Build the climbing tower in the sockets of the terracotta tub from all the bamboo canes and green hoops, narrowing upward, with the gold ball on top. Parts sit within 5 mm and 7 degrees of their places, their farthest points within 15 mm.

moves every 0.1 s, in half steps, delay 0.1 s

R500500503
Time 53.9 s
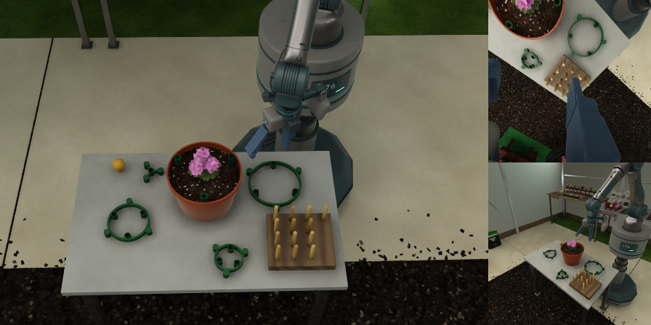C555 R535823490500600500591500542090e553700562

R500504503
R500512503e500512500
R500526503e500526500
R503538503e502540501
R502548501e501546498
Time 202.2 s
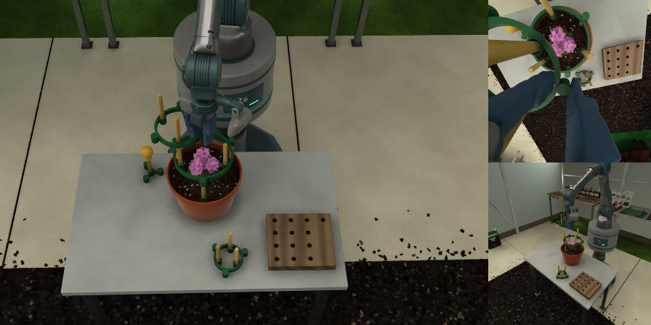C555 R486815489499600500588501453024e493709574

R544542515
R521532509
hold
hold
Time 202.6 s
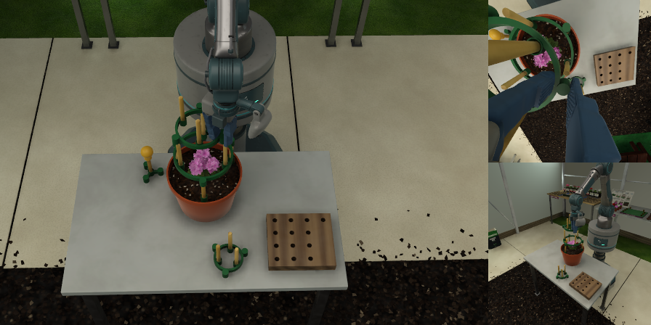C555 R497822493500600500588500453024e496709574

hold
R502510507
R504520511
R504524514
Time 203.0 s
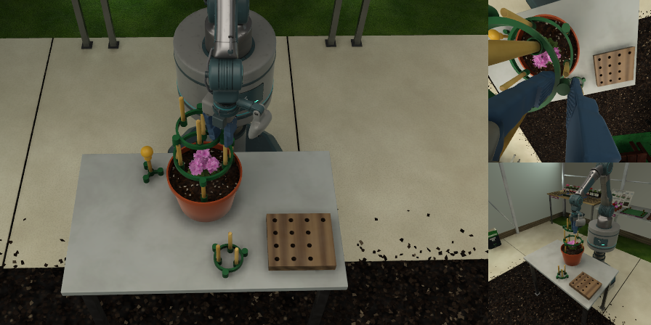C555 R497823493500600500588500453024e496709574

R504520511
R503524505
R502530504
R500532503
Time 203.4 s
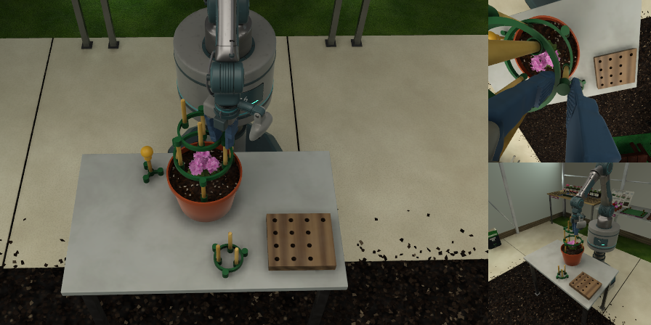C555 R497827495500600500588500453024e496709573

R500528503
R500520503498500499500
hold
hold
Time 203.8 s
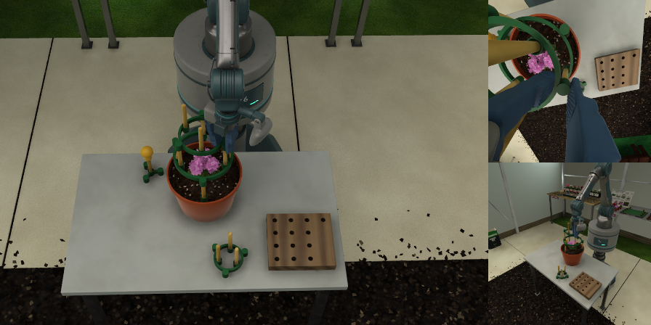C555 R498832495500600500588500453024e496711570

hold
R500502503
R500500503500500500514
hold
hold
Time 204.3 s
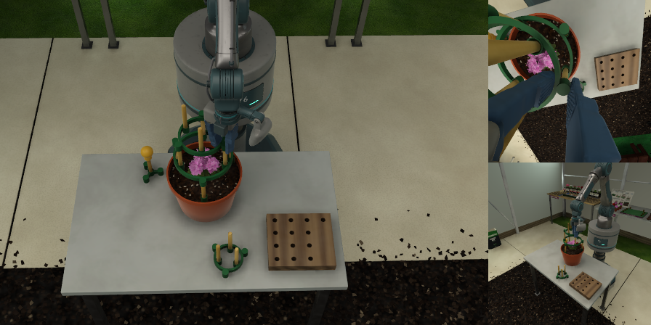C555 R497832495500600500588500453030e496711570

hold
hold
R506492499
R510480498
R508456499
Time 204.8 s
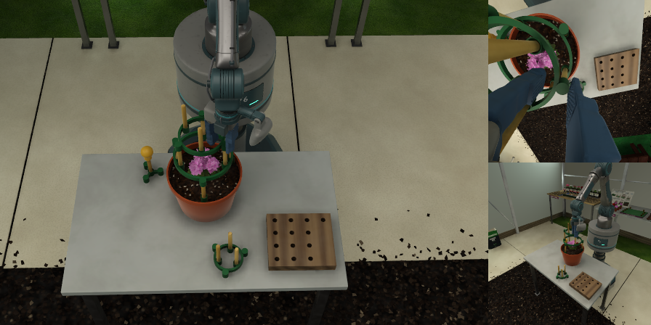C555 R498831494500600500588500453038e496711571

R508440496502498501500
R526448477502490501500
R552474452500480500481
R570510436500472500500
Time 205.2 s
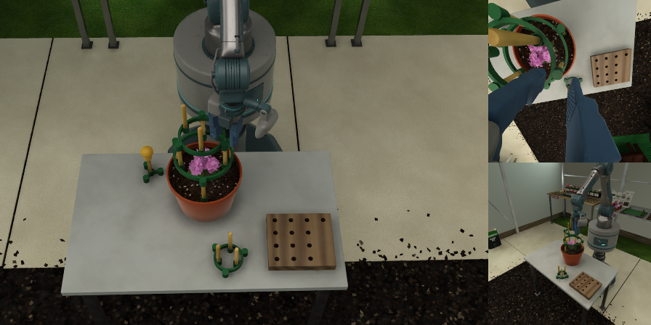C555 R502821491500600500590500457038e497709574

R571536432500472500500
R558558432500472500500
R542570433498472499500
R516582436498470499500
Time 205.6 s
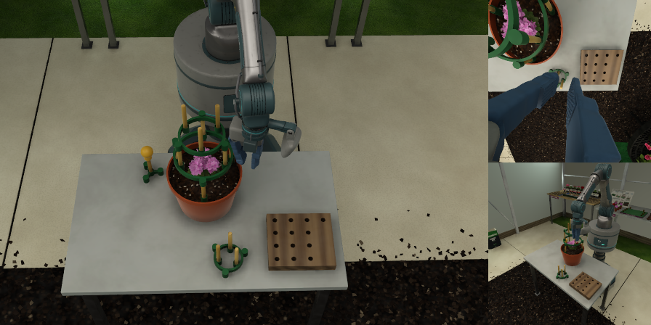C555 R515829477499600501597501475019e503716560

R495590439498470499500
R475594446498472499500
R461594450497472500500
R450592457497472500500
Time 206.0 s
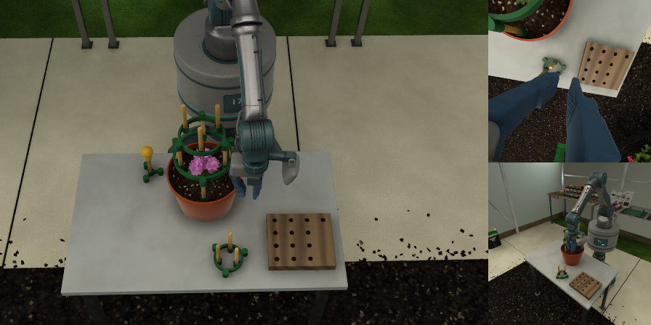C555 R514846464500600501600501496019e504728544

R444590462497472500500
R441590465498472499500
R443590466498472499500
R447590467497472500500
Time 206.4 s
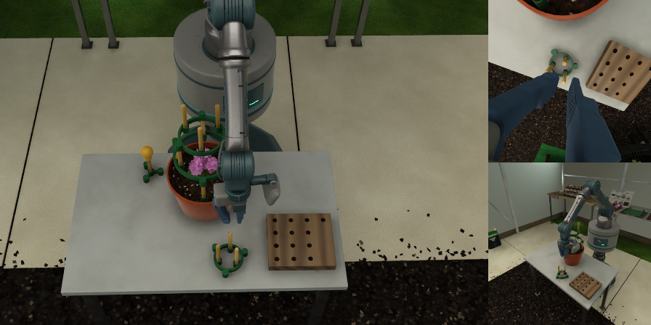C555 R502865456500600501599500516019e500740532

R453584469499474502500
R464572478499478502500
R475558487499484502500
R488532496497492500500
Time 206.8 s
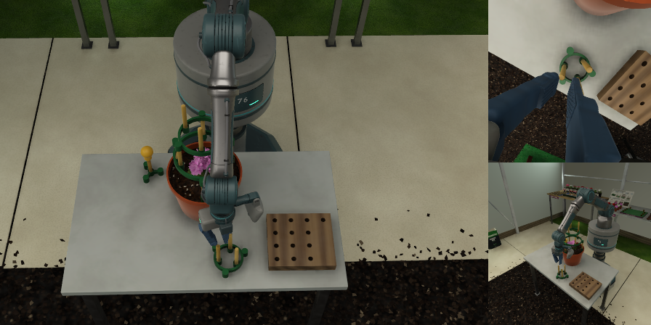C555 R494881450500600501595500533019e495754523

hold
R500500503
hold
R502506501
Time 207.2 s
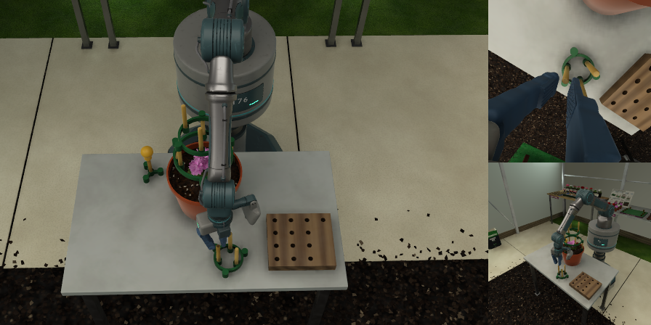C555 R493883449500600500594500535019e494757521

R503524503
R505544504500498500500
R503554503
R502550501
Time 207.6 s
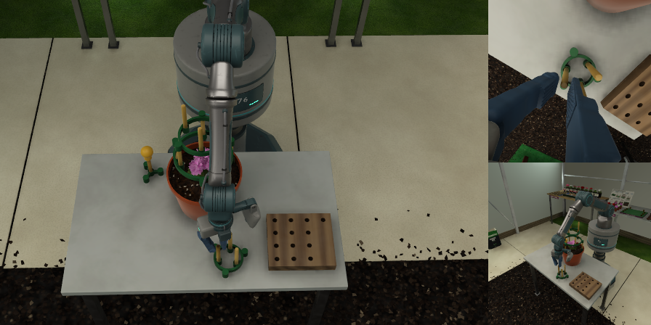C555 R493889450500600500594500535019e494760520

R497536500
R494522501
R496510502
hold
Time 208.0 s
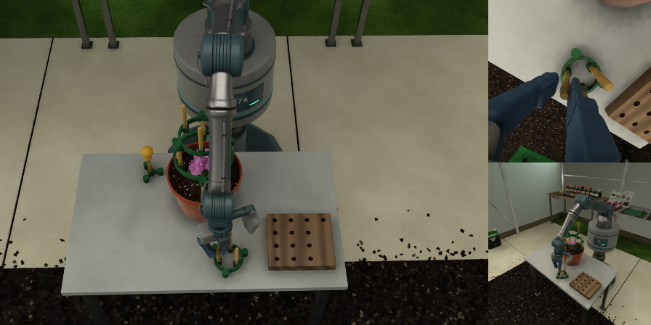C555 R492896449500600500593500536019e494765517

hold
R502500501500500500481
hold
hold
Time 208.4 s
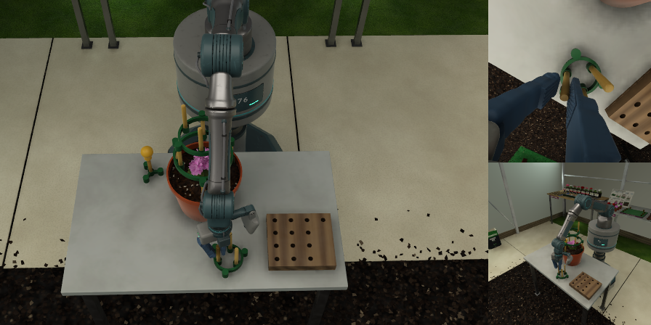C555 R492896449500600500593500536011e493765517

hold
R500496503
R500476503
R500452503
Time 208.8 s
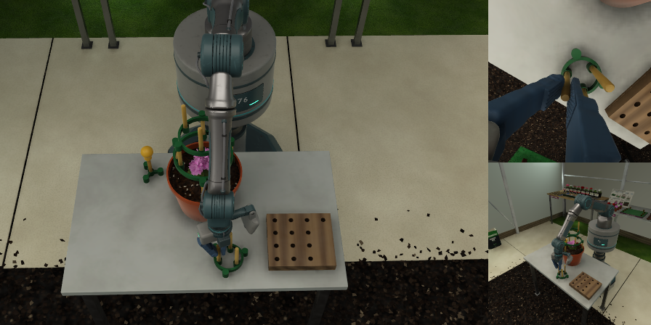C555 R492896449500600500593500536010e494765517

R501424508500498500500
R503406515
R505394522500496500500
R507392526502496501500
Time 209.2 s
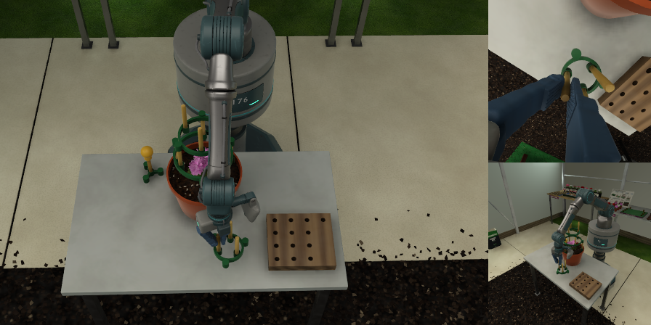C555 R493880451500600500593500536010e494755522

R507392529502496501500
R507394529500496500500
R507394529500494500500
R507392529
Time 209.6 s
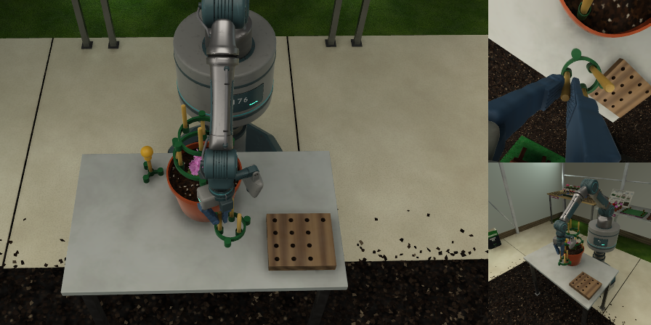C555 R494858457500600499592501540010e495739533

R509392530503496500500
R508394532503496500500
R506394533500496500500
R505394532500496500500
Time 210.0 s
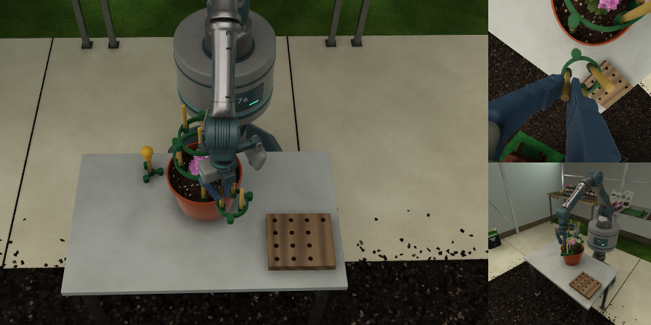C555 R495836462499600500591500542010e495727544

R506394533500496500500
R506394533503496500500
R505394535502496501500
R501396537500494500500
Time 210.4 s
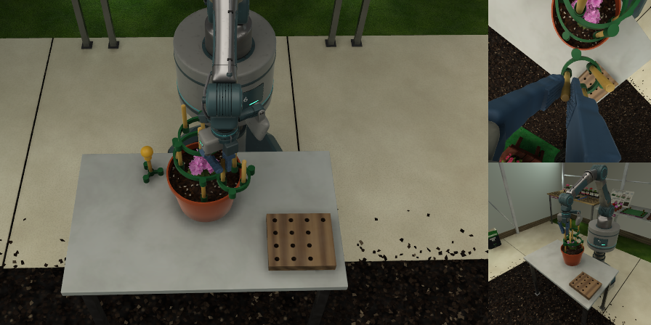C555 R496814469499600500589500545010e496718557

R497396539
R493396543501496498500
R488400547503496500500
R481406552502496501500
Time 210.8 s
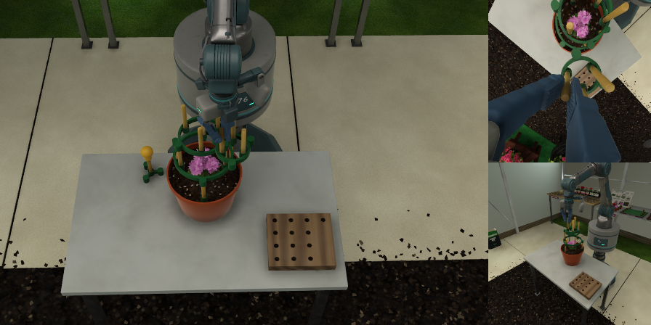C555 R495792477500600500588500548010e496711569

R466422560500496500500
R450442570500496500500
R435472573500496500500
R432498568502496501500
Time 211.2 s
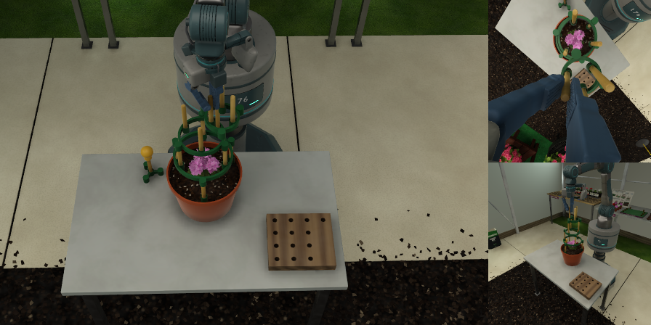C555 R487777489500600500586500551010e494706582

R443520554502496501500
R460528540
R479520522
hold
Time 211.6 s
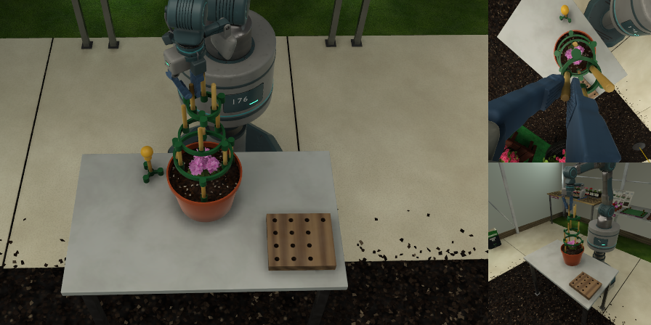C555 R476781498500600500585500552010e492704591

R500502503
hold
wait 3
R502500504
hold
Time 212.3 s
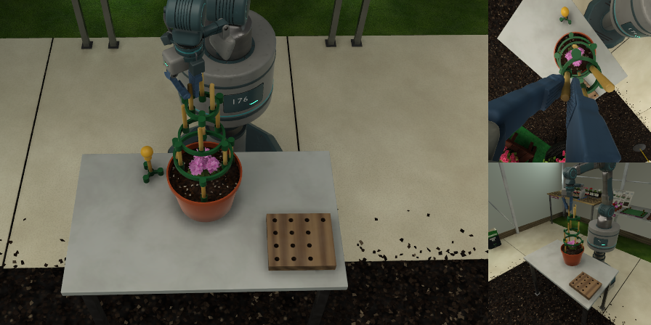C555 R476781499500600500585500552010e492704591

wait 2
R498514509500498500500
R493526515
R491530514
R494524511
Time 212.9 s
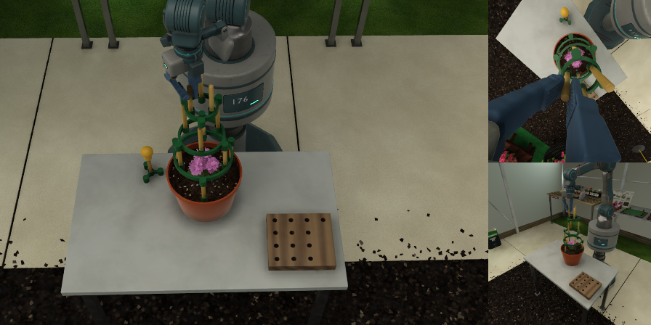C555 R475785500500600500585500553010e492704592

R498526506
R501532506
R500532503
R502528504
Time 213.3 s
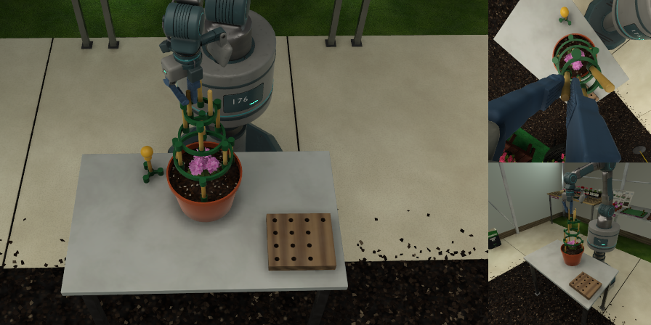C555 R474790501500600500585500553010e492704591

R502518504
hold
hold
R502504501
R502502501501500498510
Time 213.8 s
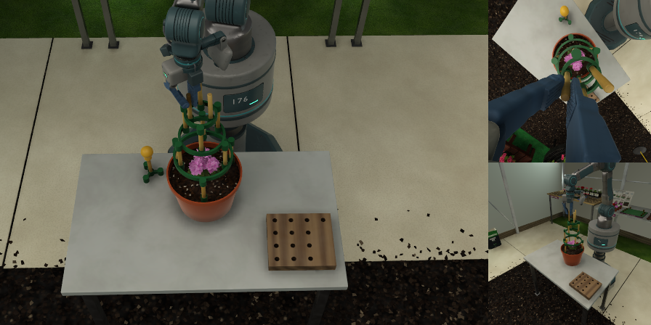C555 R474793501500600500585500553010e492704591

R500502503501500498509
R500500503500500500500
hold
hold
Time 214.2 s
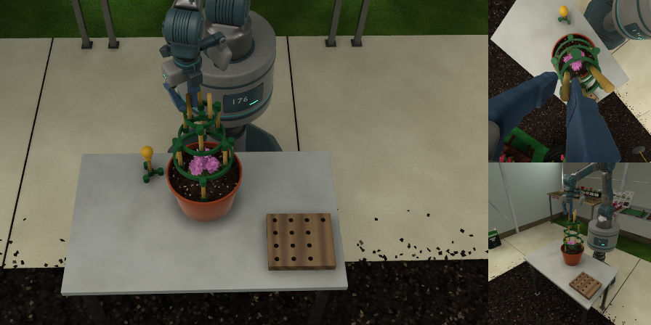C555 R474793501500600501585499553019e492704590

R505492504
R506480505
R505456507
R499436507
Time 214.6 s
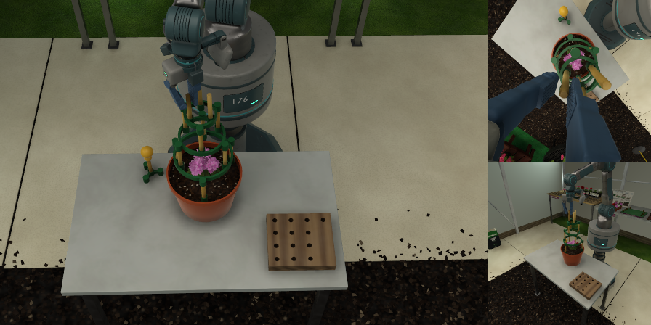C555 R475791501500600501585500553019e492704591

R485428519
R466438532500502500533
R445482551500504500500
R434528559500504500500
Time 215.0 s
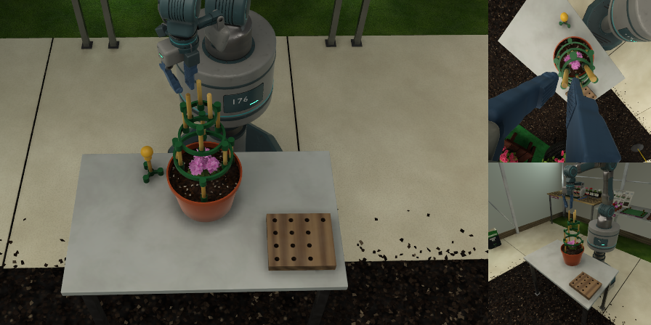C555 R471778504500600500585500553019e492703596

R435568558500504500500
R444586550
R455598543500504503500
R460602540
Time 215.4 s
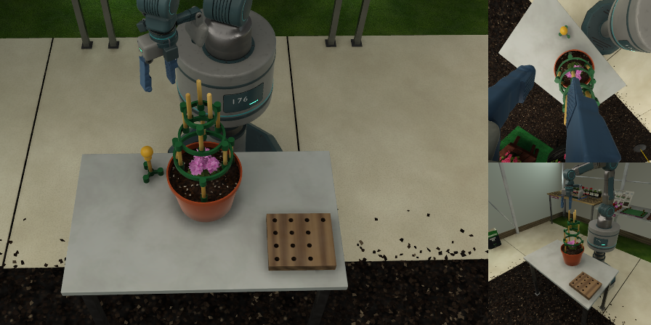C555 R459788515501600500586499551052e492703601

R465604536502504501500
R469606532500504500500
R472608528499504502500
R473608527499504502500
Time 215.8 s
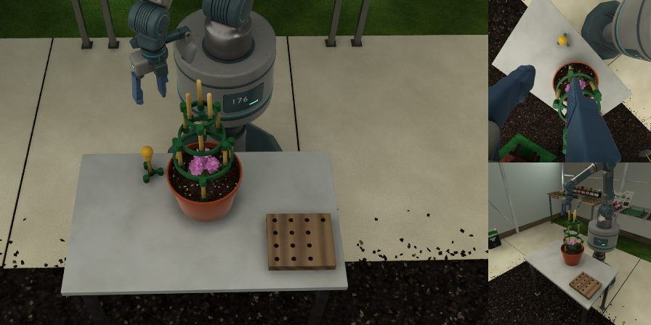C555 R451809521501600501588499548052e489703597

R474608525
R475610524500504500500
R478610524500504503500
R478610524500504503500
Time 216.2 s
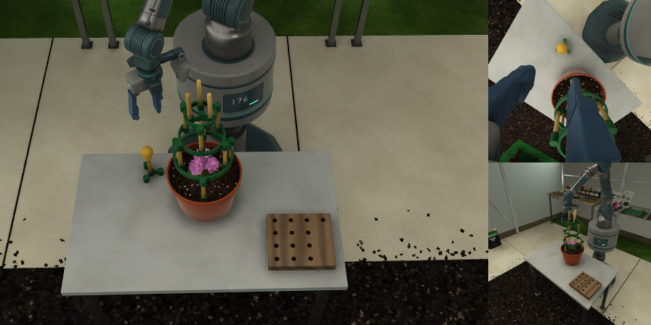C555 R445831526501600500589499546052e482706588

R481610520499504502500
R482612519
R486608517500504500500
R490602512
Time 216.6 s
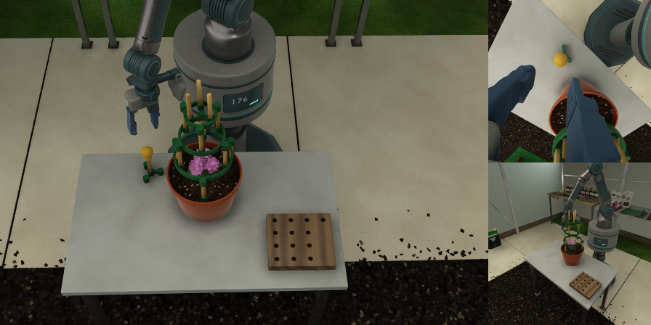C555 R441854530500600500590500544052e471712575

R494586508499504502500
R498566506
R499536504
R500514503
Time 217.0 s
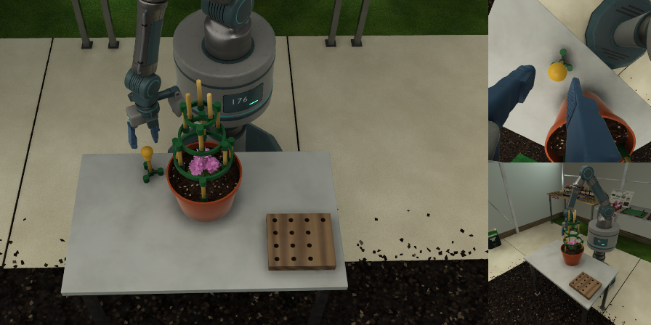C555 R439872532500600501591500542052e461721563

hold
hold
R500528500
R500556500
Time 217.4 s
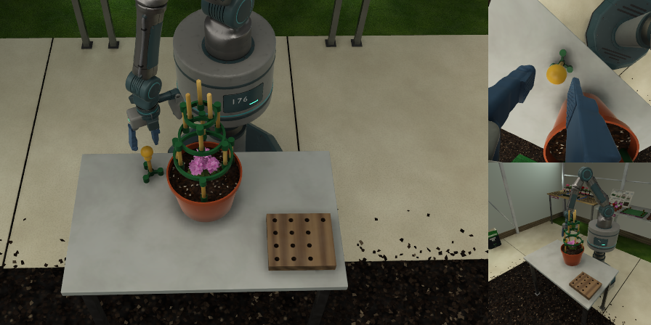C555 R439874532500600500591500542052e460722562

R500570500
R500560500500502500500
R497542500
R491528498
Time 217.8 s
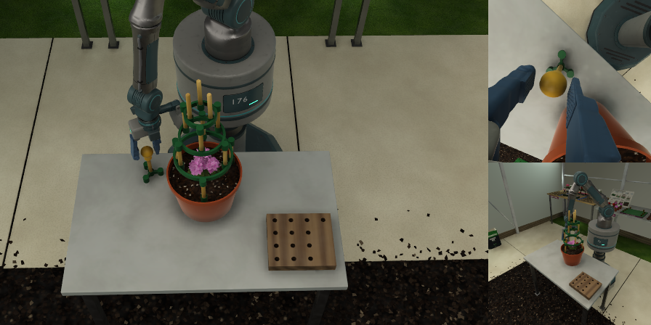C555 R439886531500600501591499541052e455731554

hold
hold
hold
R500502503500500500460
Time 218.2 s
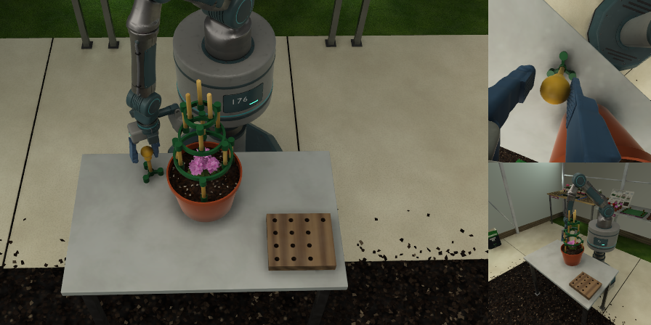C555 R438889531500600501591500541052e453734552

R499502502500500500460
R499502502500500500460
R502500501499500502460
R502500501499500502490
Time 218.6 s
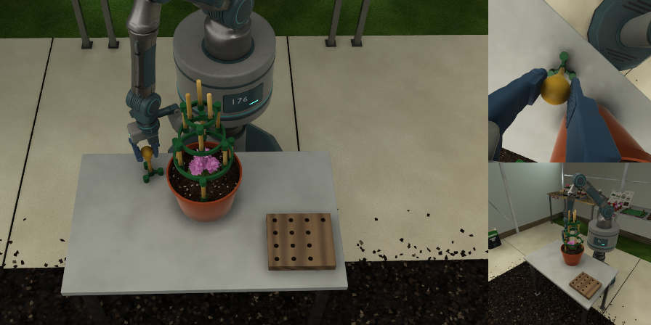C555 R438889531500600501591500541035e453734552

R502500501500500500490
R500488503500500500490
R500464503
R498434506500502500500
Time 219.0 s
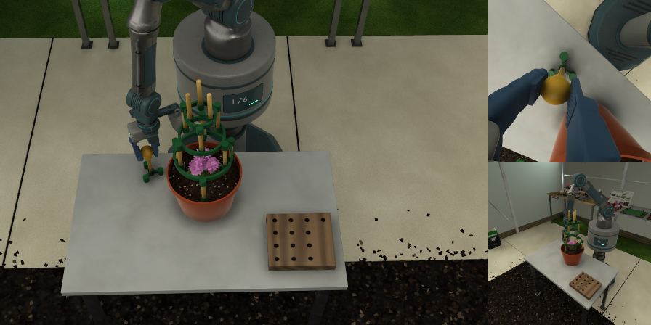C555 R438887531500600501591500541035e453733552

R493410512500506500500
R488396518500510500500
R484388520500512500500
R482388522501510498500
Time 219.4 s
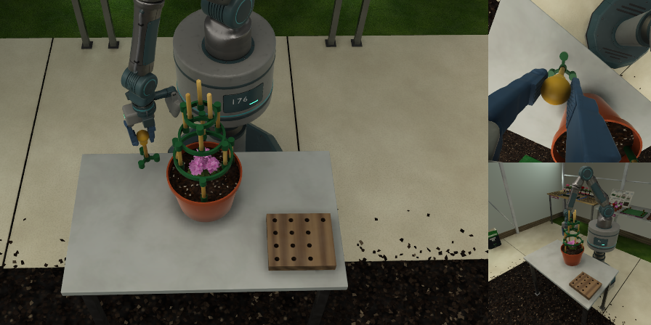C555 R436868533500600500593500536035e460721564

R481388523501510498500
R481388523500512500500
R481386523500512500500
R481386523500510500500
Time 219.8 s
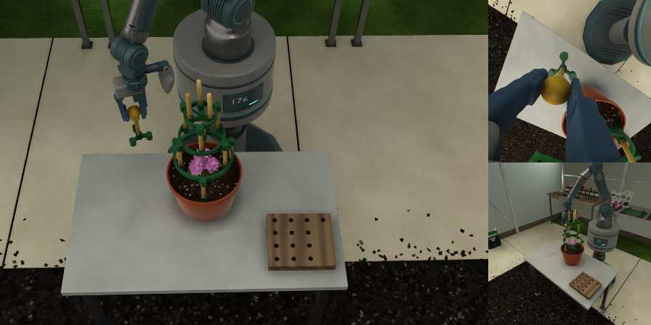C555 R432845537500600500596500529035e470710582

R482386522502510501500
R486386520502512501500
R493384515501512498500
R502384507501510498500
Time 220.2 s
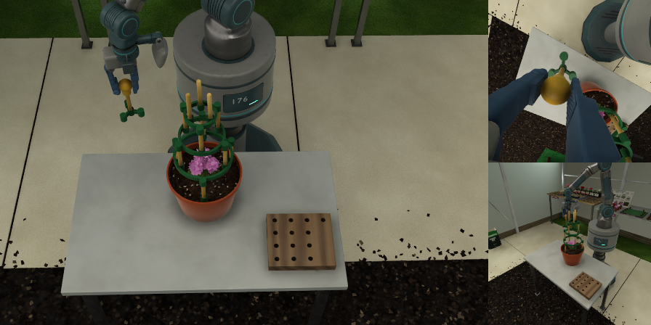C555 R429821541500600500598500521035e482704596

R510384498500510500500
R520386491500510500500
R530390483500512500500
R540396473500512500500
